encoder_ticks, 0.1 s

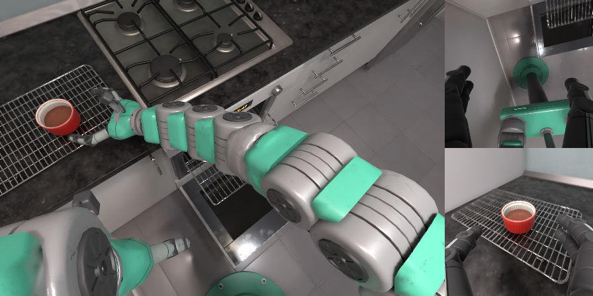R joints -7 15 0 21 -68 -11 141, 882 61 458, 71 62 -34, 66 -76 0, 104, tips 0 -61 145, 12 60 146, -12 60 147. L joints -16 5 0 17 -1 32 92, 527 84 587, 0 0 -100, -24 -97 0, 126, tips 0 75 145, 12 -74 147, -12 -74 147. Camera 497 -7 969, 27 -28 -92, -56 -83 9
1964,2221,2048,2282,1278,1919,3651,104,0,-61,145,12,60,146,-12,60,147,1870,2105,2051,2242,2042,2415,3093,126,0,75,145,12,-74,147,-12,-74,147

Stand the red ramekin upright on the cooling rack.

done
